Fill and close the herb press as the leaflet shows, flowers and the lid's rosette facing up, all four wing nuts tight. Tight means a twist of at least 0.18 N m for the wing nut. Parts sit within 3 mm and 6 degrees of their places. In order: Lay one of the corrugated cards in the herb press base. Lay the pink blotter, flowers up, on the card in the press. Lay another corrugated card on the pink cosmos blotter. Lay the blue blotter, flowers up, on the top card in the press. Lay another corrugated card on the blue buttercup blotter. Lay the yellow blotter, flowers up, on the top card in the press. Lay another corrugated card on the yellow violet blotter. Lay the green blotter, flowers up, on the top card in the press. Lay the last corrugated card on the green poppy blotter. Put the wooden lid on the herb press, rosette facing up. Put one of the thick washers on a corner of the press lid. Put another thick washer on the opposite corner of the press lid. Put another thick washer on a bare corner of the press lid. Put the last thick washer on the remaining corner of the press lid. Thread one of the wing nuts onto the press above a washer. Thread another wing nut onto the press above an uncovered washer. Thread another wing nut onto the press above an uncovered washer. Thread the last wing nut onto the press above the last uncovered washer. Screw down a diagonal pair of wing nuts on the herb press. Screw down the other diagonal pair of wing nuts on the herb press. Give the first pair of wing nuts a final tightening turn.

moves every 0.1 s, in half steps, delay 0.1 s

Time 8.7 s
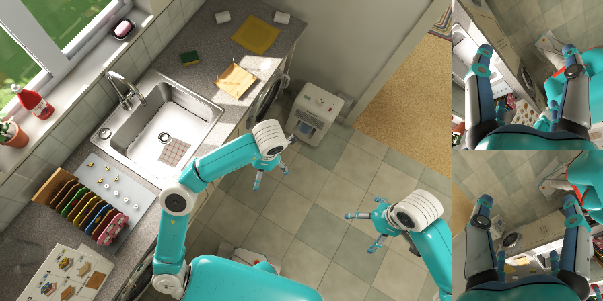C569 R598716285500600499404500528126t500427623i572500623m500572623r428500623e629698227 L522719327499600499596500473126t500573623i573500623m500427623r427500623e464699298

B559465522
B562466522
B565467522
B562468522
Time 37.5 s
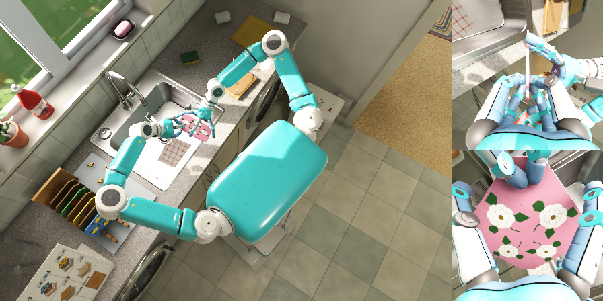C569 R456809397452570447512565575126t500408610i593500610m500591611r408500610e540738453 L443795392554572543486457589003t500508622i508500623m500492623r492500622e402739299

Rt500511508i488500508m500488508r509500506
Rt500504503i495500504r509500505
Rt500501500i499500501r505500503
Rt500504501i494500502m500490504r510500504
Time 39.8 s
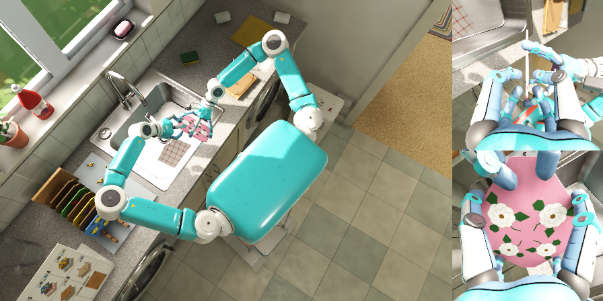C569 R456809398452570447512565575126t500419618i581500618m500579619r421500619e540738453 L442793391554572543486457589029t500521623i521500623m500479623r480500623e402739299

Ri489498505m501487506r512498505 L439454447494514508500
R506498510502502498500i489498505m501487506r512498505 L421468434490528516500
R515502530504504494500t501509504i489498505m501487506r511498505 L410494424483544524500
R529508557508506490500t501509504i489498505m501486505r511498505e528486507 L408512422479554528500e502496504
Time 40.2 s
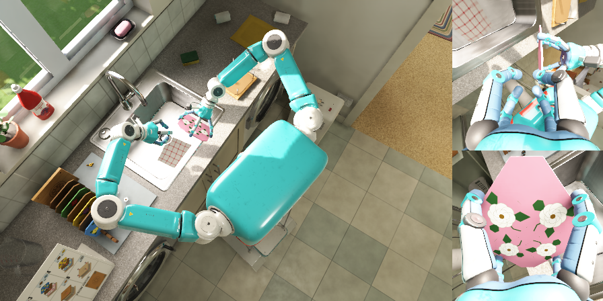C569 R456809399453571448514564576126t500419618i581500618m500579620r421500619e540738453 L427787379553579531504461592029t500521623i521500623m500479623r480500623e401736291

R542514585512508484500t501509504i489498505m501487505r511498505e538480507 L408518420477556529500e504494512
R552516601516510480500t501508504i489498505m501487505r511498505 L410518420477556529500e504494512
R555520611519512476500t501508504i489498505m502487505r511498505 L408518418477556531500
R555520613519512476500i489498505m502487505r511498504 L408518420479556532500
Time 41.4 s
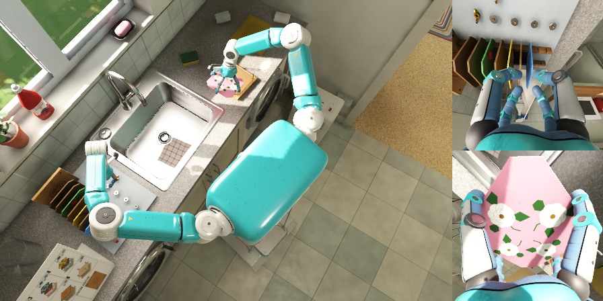C569 R491824470486598488555518582126t500419618i581500618m500579620r420500619e558733457 L365803326481589459592531523028t500521623i521500623m500479623r480500623e401736283

R552526605516512478500t501509504i489498505m502488505r511497504 L467552459496510506500
R542532583512510484500t501509504i489498505m502488505r511497504 L485534478
R523540547508506492500t501509504i489497505m502488505r510497504
R510534516504502496500t501509504i489497505m502488505r510497505 L502500496500500500500
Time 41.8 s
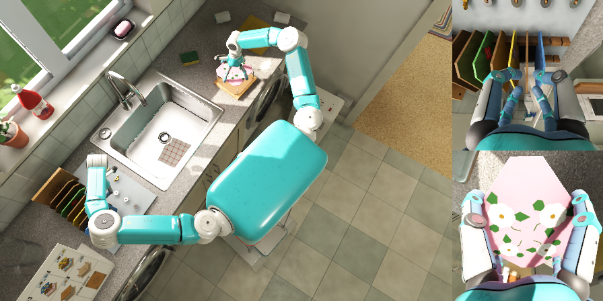C569 R501831490499600498562502578126t500419618i581500618m500579619r421500619e557740459 L359813318474587457592535515028t500521623i521500623m500479623r480500623e400740278

R504514502t501509504i489497505m502488505r510497505
Rt501509504i489497505m502488505r511497505
Rt501509504i489497505m502488505r511497504
R500496498t501509504i489497505m502488505r511497504
Rt501509504i489497505m502488505r510497504
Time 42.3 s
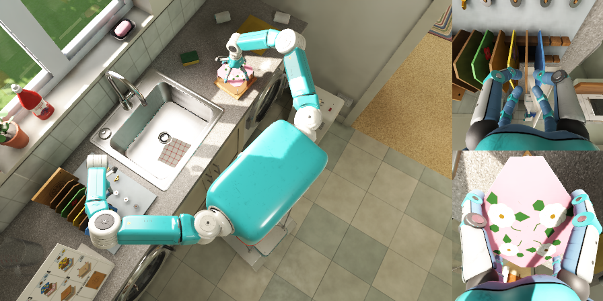C569 R502834491500600500562500578126t500419618i581500618m500579619r420500619e555743459 L359813318474587457592535515028t500521623i521500623m500479623r480500623e400740278

Rt501509504i489497505m502488505r510497504
Rt501509504i489497505m502488505r510497504
Rt501509504i489497505m502488505r510497504
R502506498t501509504i489497505m502488505r510497504 L500504496
R502522500500502500500t501509504i489497505m502488505r510497504 L496514492500502500500
R502536500500504498500t501509504i489497505m502488505r510497505 L490524486
R502546498t501509504i489497505m502488505r510497505 L486532482
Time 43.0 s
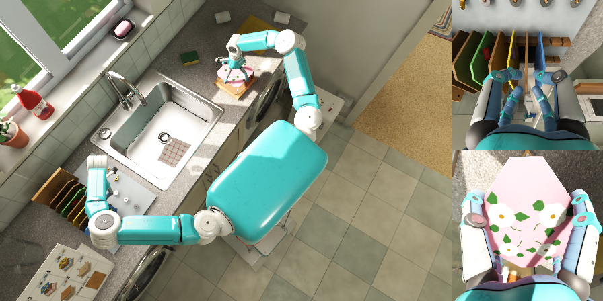C569 R502837491500600500563500578126t500419618i581500618m500579619r420500619e555745459 L358814317474587457592535515028t500521623i521500623m500479623r480500623e400741278

R502550500t501509504i489497505m502488505r510497505 L488532480500502500500
R500548500t501509504i489497505m502488505r510497504e486532500 L492526484
R502538500t501509504i489497505m502488505r510497504e486526500 L496516490
R502526498t501509504i489497505m502488505r510497504e490514498 L500506494
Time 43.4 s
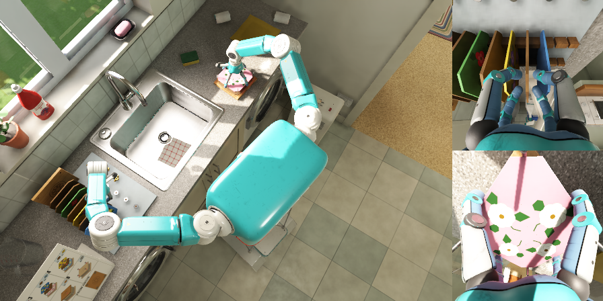C569 R502848491501600499564500577126t500419618i581500618m500579619r420500619e552752460 L356821314473587458593535513028t500521623i521500623m500479623r480500623e399744277

R502512498t501509504i489497505m502488505r510497504 L502498498
R502504498t501509504i489497505m502488505r510497504
Rt501510504i489497505m502488505r510497504
Rt501510504i489497505m502488505r510497504
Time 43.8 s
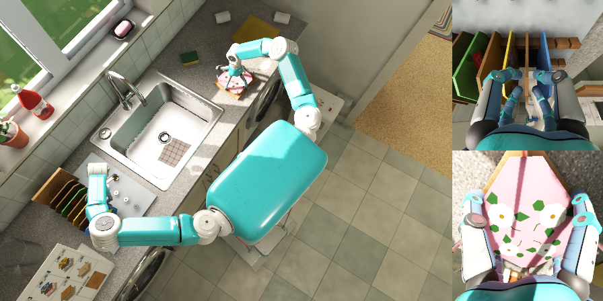C569 R502852491501600500564500577126t500419618i581500618m500579619r420500619e550754460 L356822313473587458593535513028t500521623i521500623m500479623r480500623e399745277

Rt501509504i489497505m502488505r510497504
R500496498t501504502i494498503m501494503r505498502 Lt500495500i496500500m500504500r505500500
R500494498t500499500i500500501m500499500r500500501
Rt500498499i502500499m500501499r499500499 Lt500495500i496500500m500504500r505500500
R502494500t500497498i503500498m500502498r498500498 Lt500495500i496500500m500505500r506500500
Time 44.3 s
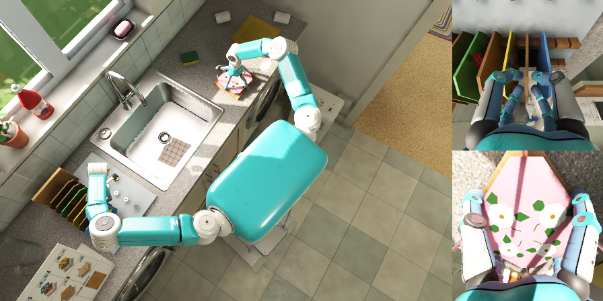C569 R502852491501600500564500577126t500418618i583500618m500580619r419500619e550754460 L356822313473587458593535513022t500517623i518500623m500482623r483500623e399745277

R502482498t500497497i503500497m500504498r497500497 Lt500495500i496500500r505500500
R502460498t500493494i508500494m500510493r491500493 Lt500495500i496500500m500505500r506500500
R502434498t500492493i509500493m500511492r489500492 Lt500495500i495500500m500505500r506500500
R502406498t500493495i507500495r491500494 Lt500495500i495500500m500505500r506500500
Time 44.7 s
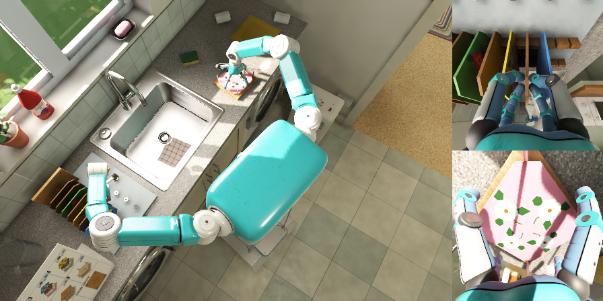C569 R502846491501600500564500577126t500413613i587500614m500586615r414500614e551752460 L356822313473587458593535513012t500511623i514500623m500486623r488500624e399745277

R502404498 Lt500498500i495500500m500501500
R502422498 Lt500494496i492500495m500509495r510500494
R502452498498498500500e508472494 Lt500488492i483500489m500518489r518500488
R502478500 Lt500483488i477500483m500525483r524500481
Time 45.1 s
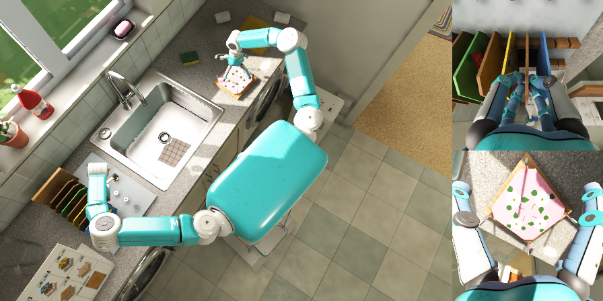C569 R502829491501600500564500577126t500407609i592500611m500591611r408500610e556741459 L356822313473587458593535513007t500509623i512500623m500488623r491500624e399745277

R502494498500500500500 Lt500485490i478500485m500523485r523500483
R502498498 Li479500486r522500484
hold
hold
hold
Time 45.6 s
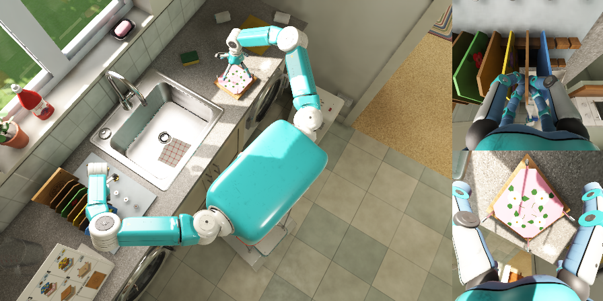C569 R502827491501600499563500577126t500407609i592500611m500591611r407500610e557739458 L356822313473587458593535513005t500508622i511500622m500490622r492500623e399744277

hold
R494492482498498504500 L510482512
R485484462494496508500 L519464528
R475474437490492514500 L535440549
R468468417486490520500 L545422563
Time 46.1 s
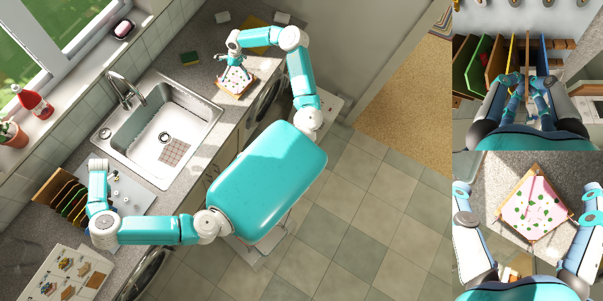C569 R499826485497600496561505579126t500407609i592500611m500591611r407500610e558738458 L358817318473587458593535513005t500508622i510500622m500490622r492500623e399743278

R464464405484490522500 L548412573
R460460399484488522500e518478494 L552408577500498500500
R458460397483488524500e512480494 L556410577502496498500
R458462397483488524500e510488496 L560422577504490494500
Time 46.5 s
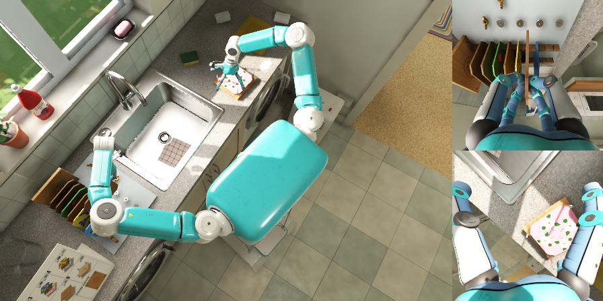C569 R490818464482597484552524582126t500407609i592500611m500591611r407500610e563734458 L369799334474587458593535514005t500508622i510500622m500490622r492500623e401736287

R460462397481488524500e506496498 L574448578510474486500
R460462397481488524500 L586474576516456478500
R458462399484488522500 L590492570521446470500e507506544
R456460397484488522500 L592504568523440469500e503510530
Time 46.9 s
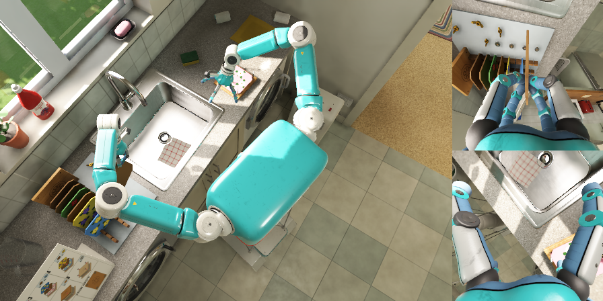C569 R480810442467589469539542582126t500407609i592500611m500591611r407500610e564732457 L386790351494592462590522539005t500508622i510500622m500490622r492500623e404732299

R456460395481488524500 L596508568523438469500e500516518
R460464397481488524500 L597508566523438467500e496518506
R462466405484488522500 L595506566525440467500
R464466409484488522500 L597506566525438469500
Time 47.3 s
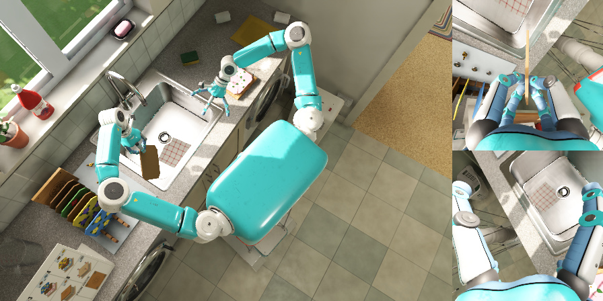C569 R471802420456578455524558578126t500407609i592500611m500591611r407500610e560732457 L407792367530594484564492577005t500508622i510500622m500490622r492500623e405735304

R472474429488492516500 L597508564523440469500
R481482452492494512500 L599508564525440469500
R493488476 L597508564525440469500
R500494492 L589508558523444471500e492514484
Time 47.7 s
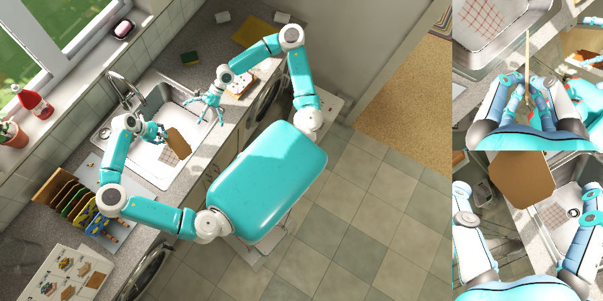C569 R465797406451569447512566574126t500407609i592500611m500591611r407500610e555734457 L429794382551584519520468593005t500508622i510500622m500490622r492500623e402740301

L571504546519456476500e496506490
L547502531512470484500e498504496
L526502515506484492500e500502500
hold
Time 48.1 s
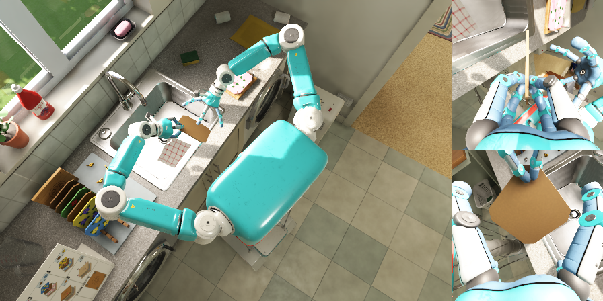C569 R465797406451569446512566574126t500407609i592500611m500591611r407500610e555734457 L442795392554573543487457589005t500508622i510500622m500490622r492500623e401741299

L502498498502500500500
hold
hold
R492510492
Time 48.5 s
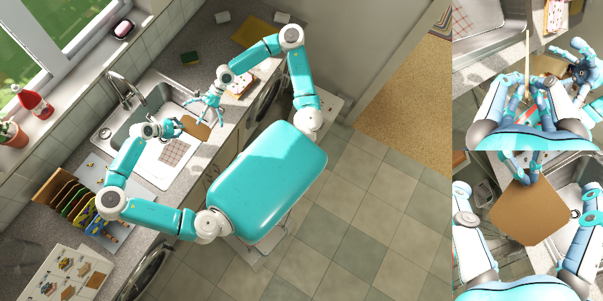C569 R465797406451569446512566574126t500407609i592500611m500591611r407500610e555735457 L443795392554572544486456589005t500508622i510500622m500490622r492500623e401742299

R480524482
R469538471
R463546465500502500500
R469542467e444512485
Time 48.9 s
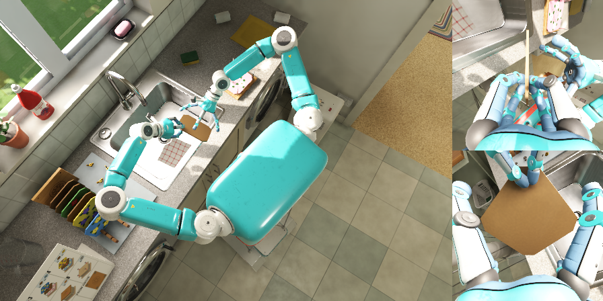C569 R459804401451569447512566574126t500407609i592500611m500591611r407500610e549737456 L443795392554572544486456589005t500508622i510500622m500490622r492500623e401742299

R479528474e460506487
R490512488500500500500e478502492
hold
R502498498
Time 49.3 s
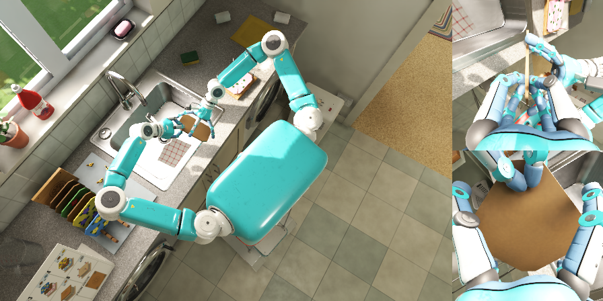C569 R455809397451569447513566574126t500407609i592500611m500591611r407500610e540738453 L443795392554572544486456589005t500508622i510500622m500490622r492500623e401742299

hold
Rt500505504i496500503m500496503r505500503
Rt500513509i488500508m500488508r512500508
Rt500513509r512500508
Rt500512508i488500508m500488508r512500508
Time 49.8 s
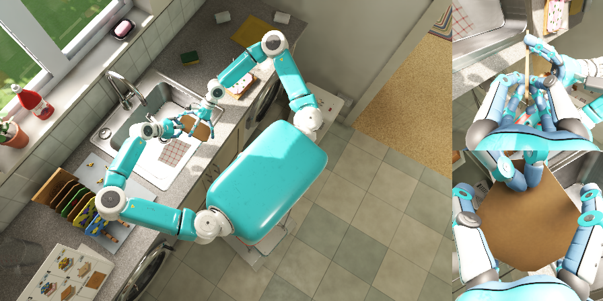C569 R455810397451569447513566574126t500412613i588500613m500588613r411500613e539738453 L443795392554572544486456589005t500508622i510500622m500490622r492500623e401742299

Rt500501501i497500502m500497502r503500502
Rt500502501i493500503m500492504r506500503
Rt500505502i489500504m500488505r510500504
Ri490500504m500489504
Lt500487491i479499486m500522484r522499484
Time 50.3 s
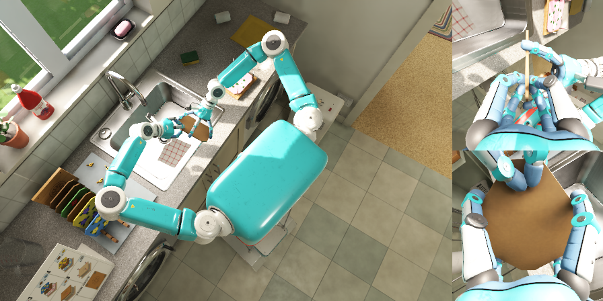C569 R455809397451569447513566574126t500419618i580500618m500581618r418500618e540738453 L443795392554572544486456589005t500508622i510500622m500490622r492500623e401741299

Rm500491504
hold
Lt500490494i484499490m500517489r517499489
Lt500496498i494500497m500506497r506500497
Lt500501500i501500500m500499500r499500500
Lt500502500i502500500m500498500r498500500
Lt500503500i503500500m500497500r497500500
Lt500504500i504500500m500496500r496500500
Lt500510500i510500500m500491500r488500499
Li510500501m500490501r489500500
Lt500507501i506500501m500494501r492500501
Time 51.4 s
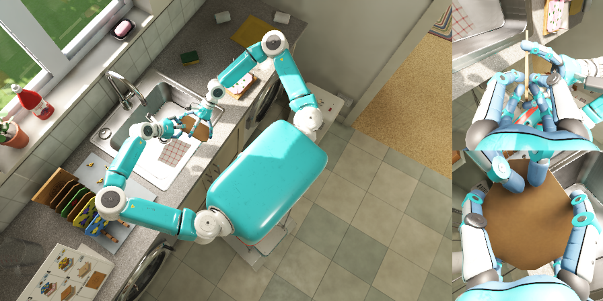C569 R455809397451569447513566574126t500419618i580500618m500581618r419500617e540738453 L443795392554572544486456589017t500514622i516500622m500484622r487500623e401742299

Li501500501m500499501r497500501
L498494498m500501500
L488482490
L477466477
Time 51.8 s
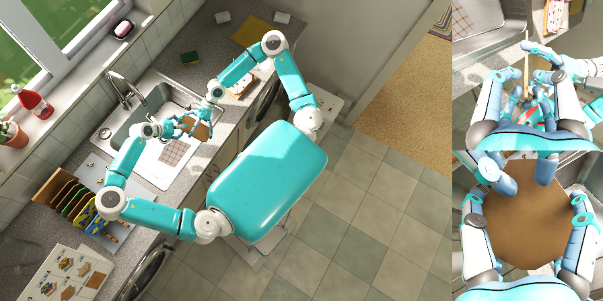C569 R455810397451569447513566574126t500419618i580500618m500581618r419500617e539738453 L442795392554572544486456589029t500521623i522500623m500479623r479500623e401742299

L455456455496508506500
R504496502 L435458437492520512500
R512500518502502496500 L422478424486538520500
R521506540506506492500 L418504418479550526500
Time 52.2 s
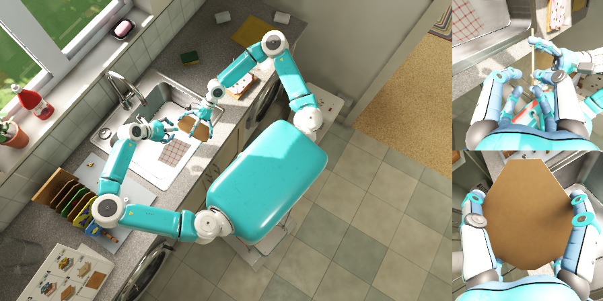C569 R455809397451569447513566574126t500419618i580500618m500581618r419500617e540738453 L433787384553576538494458591028t500521623i521500623m500479623r479500623e401739291

R536512573512508486500 L414516414477556529500e502492500
R550514595514510480500 L414518412477556529500e504488502
R554516607516510478500 L418516412477556529500
R557518613519512476500t500505502i492499504r509499504 L418518412477558531500
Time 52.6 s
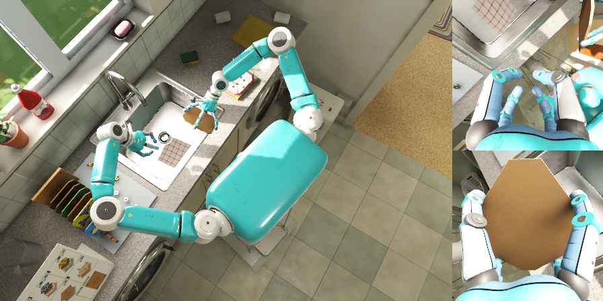C569 R463812412456577455523559577126t500419618i580500618m500581618r419500617e547735455 L414790365545589506537475589028t500521623i521500623m500479623r479500623e401737290

R557518613519512476500 L416520414477558531500
R555518613519512476500e528484501 L414520412477556531500
R555520611519512476500i491499504r509499504 L416518412477556529500
R557520613519512476500i491499504r509499504 L416518410477558529500
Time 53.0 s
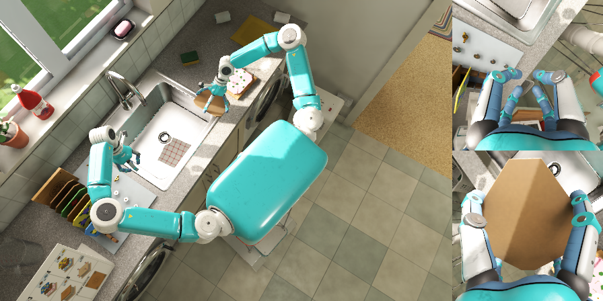C569 R475817437467589469539543581126t500419618i581500618m500581618r419500618e556733456 L395795345520595476574501567028t500521623i521500623m500479623r479500623e401737287

R557520611519512476500i491499504r509499504 L420520412479556530500e503492454
R557520615519512476500i492499503m499491504r509499504 L420526412479552530500
R555518611518510478500i492499503m499491504r509499504e498506502 L430540420483542524500
R555520611519512476500i492499504m499491504r509499504e496518506 L442556429488530516500
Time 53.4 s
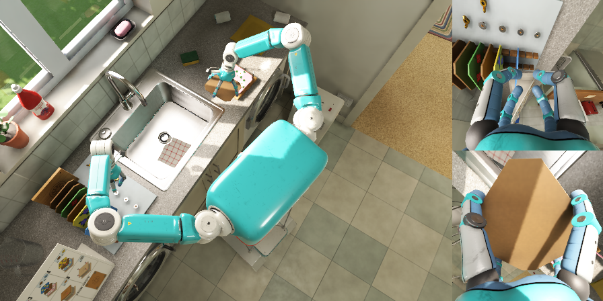C569 R488822463481597484552524582126t500419618i580500618m500581618r419500618e559733457 L376800326486590460592527530028t500521623i521500623m500479623r479500623e401736278

R552524607518512478500i492499504m499491504r509499504e496532510 L461556447494516508500
R550530599516510480500i492498504m499491504r508498504e488532508 L479544468498506504500
R535536565510506486500t500506503i491498504m499491504r508498504e482530506 L494522488
R515538530506504494500i492498504m499491504r508498504 L500506496
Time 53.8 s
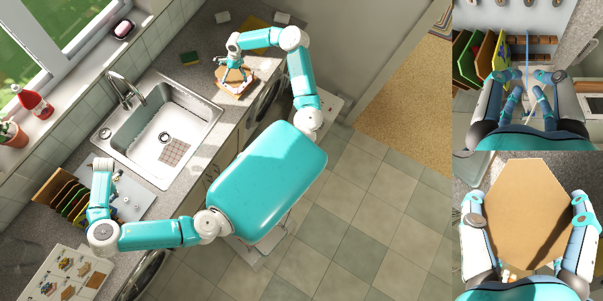C569 R500829487497600497561504579126t500419618i581500618m500581618r419500618e557739458 L366811314474587457593535514028t500521623i521500623m500479623r479500623e401740271

R506526508i492498504m499491504r509498504
R502506500502500500500i492498503m499491504r509498504
Ri492498503m499491504r509498504
Ri492498503m499491504r509498504
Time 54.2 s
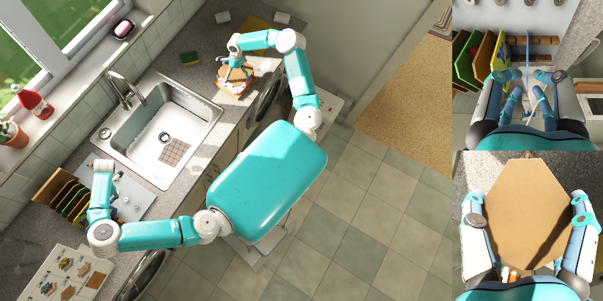C569 R502835491500600500563500578126t500420618i581500618m500581618r419500618e556743459 L366812313473586457592535514028t500521623i521500623m500479623r479500623e401741271

Ri492498504r509498504
Ri492498504m499491504r509498504
Ri492498504m499491504r508498504
Ri492498504m499491504r508498504
R502500498i492498504r508498504 L500498498
R500514500498502498500i492498504m499491504r509498504 L498508494
R500530500498504498500i492498504m499491504r509498504 L494520488502502500500
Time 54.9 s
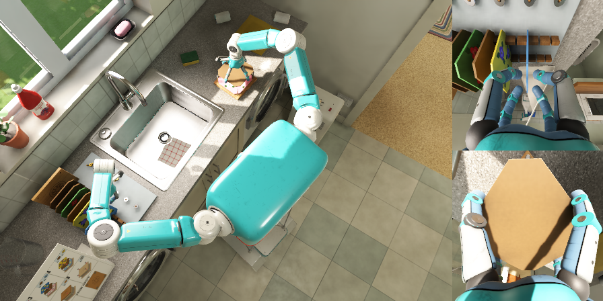C569 R502834491500600500562500578126t500420618i581500618m500581618r418500618e556743459 L365812313473587457592535514028t500521623i521500623m500479623r479500623e401741271

R500542500i492498504m499491504r509498504 L490532482
R502548498500502500500i492498504m499491504r509498504 L490536480
R502548498i492498503m499491504r508498503 L492530482
R500542500i492498503m499491504r508498503 L494522488
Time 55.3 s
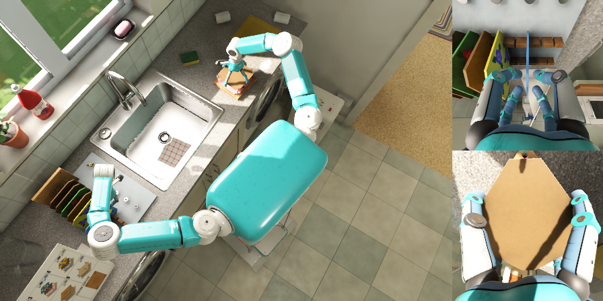C569 R502843491501600499564500577126t500420618i581500618m500581618r419500618e553749460 L364819310473587458593535514028t500521623i521500623m500479623r479500623e400743270

R500532500i492498503m499491504r508498503 L496510492
R502520498i492498503m499491504r509498504
R502508498i492498503m499491504r509498504
R502500498i492498504m499491504r509498504
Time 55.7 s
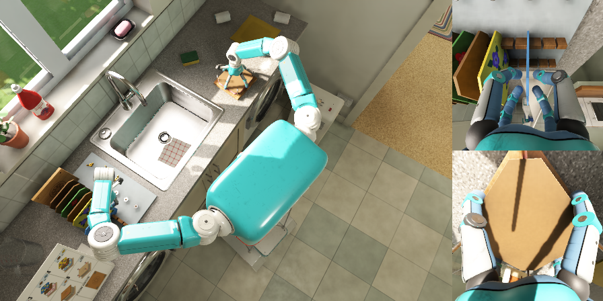C569 R502851491501600499564500577126t500420618i580500618m500581618r419500617e551754460 L362822309473587458593535514028t500521623i521500623m500479623r479500623e400745269

Ri492498504m499491504r508498504
Ri492498504m499491504r508498504
Rt500504502i494499503m499493503r506499503 Lt500495500i495500500m500504500r505500500
Rt500501501i498500501m500498501r502500501 Lm500505500
R502494498t500499499i501500499m500501499r499500499 Lt500495500i494500500m500505500r506500500
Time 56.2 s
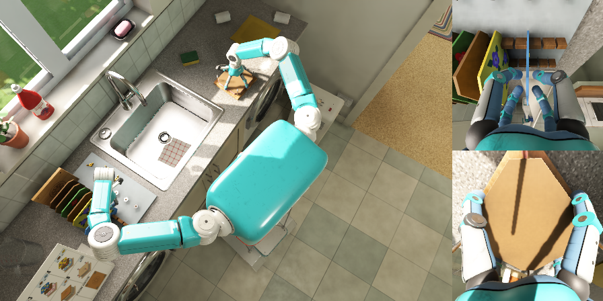C569 R502852491501600499564500577126t500419618i581500618m500581618r419500617e551755460 L363822309473587458593535514025t500519623i519500623m500480623r481500623e400745269

Rt500498498i502500498m500502498r498500498 Lt500495500i494500500m500505500r506500500
R500490500t500497498i503500498m500503498r497500498 Lt500495500i494500500m500505500r506500500
R500472500t500496497i505500497m500504497r496500497e500480498 Lt500495500i494500500m500505500r506500500
R502448500t500491494i509500495m500509495r491500495e506460496 Lt500495500i494500500m500506500r506500500
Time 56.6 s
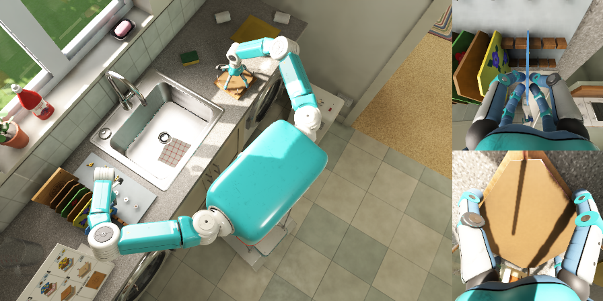C569 R502850491501600499564500577126t500417616i583500616m500584616r416500615e551754460 L363822309473587458593535514013t500513623i513500624m500486623r487500624e400745269

R502420498t500492494i508500495m500508495 Lt500495500i494500500m500506500r506500500
R502404496i506500496m500506496 Lt500499499i499500499m500506499r502500499
R502414498t500497498 Lt500494496i489500494m500509495r511500494
R502438498r499500499 Lt500487492i480500487m500518488r519500487
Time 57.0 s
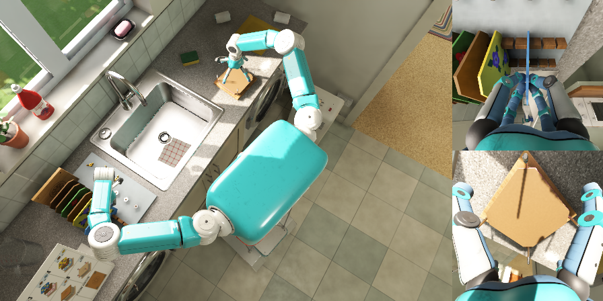C569 R502833491501600499564500577126t500408610i591500611m500592611r408500611e554744459 L363822309473587458593535514008t500510624i511500625m500490624r490500625e400745269

R500466498i501500499 Lt500482489i474500482m500523483r525500482
R500486500 Lt500484490i476500483
hold
Lm500521485
hold
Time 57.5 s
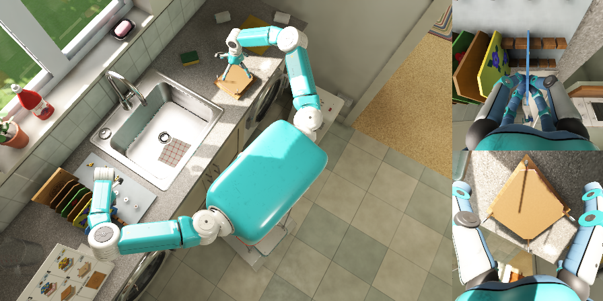C569 R502828491501600499564500577126t500407610i592500611m500592611r408500610e557740458 L363822309473587458593535514003t500508622i508500623m500492623r492500623e400745269

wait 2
R494492482498498504500 L508478510
R487484462496496508500 L517456522
R477474437492492514500 L531430541500498498500
R470468417486490518500e520474494 L545416555502492496500
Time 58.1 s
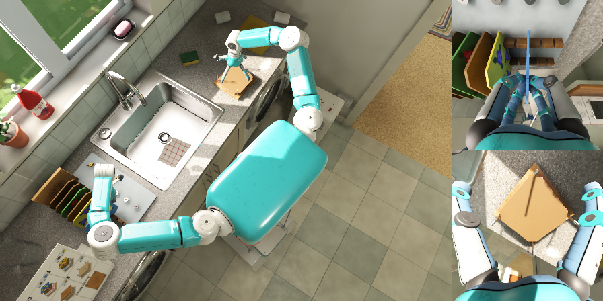C569 R499826485497600497562504578126t500407610i592500611m500592611r408500610e558738458 L365816312474587458593535514003t500508622i508500623m500492623r492500623e400743270

R462464405484488522500 L564434571510474488500
R458462399483488524500 L580464584516458478500e499486556
R458462397483488524500 L586480590519450472500
R458460397482488522500 L588482590519448472500
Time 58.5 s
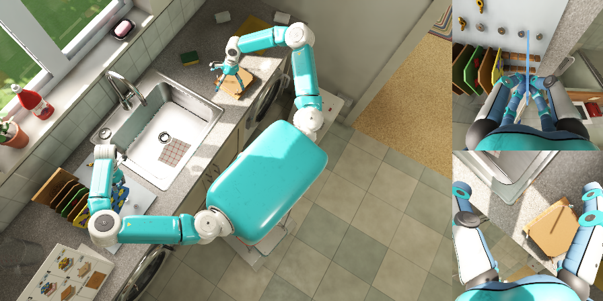C569 R490818464481597484553523582126t500407610i592500611m500592611r408500610e562733457 L380805329493592462590522537003t500508622i508500623m500492622r492500623e401738279

R460462397482488522500 L588484588519450472500
R458462397483488524500e498494498 L590484588521450472500
R458462397483486524500e494494498 L590484588521448472500
R458462397481486524500e490502500 L590482586521448472500
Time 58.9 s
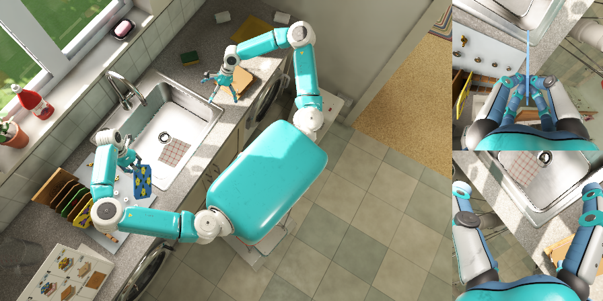C569 R480810442468590470540542582126t500407610i592500611m500592611r408500610e564732457 L400802349524595479571498571003t500508622i508500623m500492622r492500623e400740289

R460464397481488524500e484506500 L590482586521448472500
R458462397483488524500 L592484588519448472500
R460464401484488522500 L590484588519448472500e500510514
R464468409484488520500 L590484588521448472500e500508510
